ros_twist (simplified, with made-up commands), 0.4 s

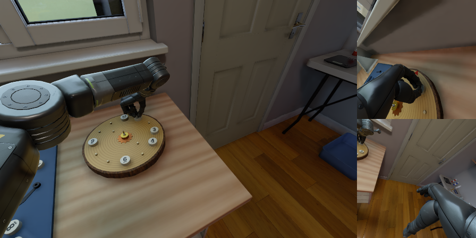R 298 -380 362, 1 0 -100, 100 0 1, 96, tips 15 -12 123, 21 106 124, 4 106 125, -13 107 122, -28 104 102. L 681 198 57, 1 0 -100, -24 -97 -1, 3, tips 15 -39 123, 23 -56 125, 6 -58 125, -10 -40 66, -22 -39 60. Base. Head 3 29. Camera 184 2 464, 76 5 -65, 5 -100 -1

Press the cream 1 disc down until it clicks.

right_twist: {linear: {x: -0.002, y: 0.000, z: 0.001}, angular: {x: 0.00, y: 0.00, z: 0.00}}
right_gripper: {position: 0.096}
right_thumb: {thumb_x: 0.000, thumb_y: 0.000, thumb_z: 0.000}
right_index: {index_x: 0.000, index_y: 0.000, index_z: 0.000}
right_middle: {middle_x: 0.000, middle_y: 0.000, middle_z: 0.000}
right_ring: {ring_x: 0.000, ring_y: 0.000, ring_z: 0.000}
right_little: {little_x: 0.000, little_y: 0.000, little_z: 0.000}
left_twist: {linear: {x: -0.001, y: 0.001, z: -0.002}, angular: {x: 0.00, y: 0.00, z: 0.00}}
left_gripper: {position: 0.019}
left_thumb: {thumb_x: -0.001, thumb_y: 0.016, thumb_z: 0.001}
left_index: {index_x: 0.002, index_y: -0.008, index_z: -0.001}
left_middle: {middle_x: -0.001, middle_y: -0.006, middle_z: 0.001}
left_ring: {ring_x: 0.000, ring_y: 0.000, ring_z: 0.000}
left_little: {little_x: 0.000, little_y: 0.000, little_z: 0.000}
cmd_vel: {linear: {x: 0.000, y: 0.000}, angular: {z: 0.000}}
head: {pan: 0.00, tilt: 0.00}
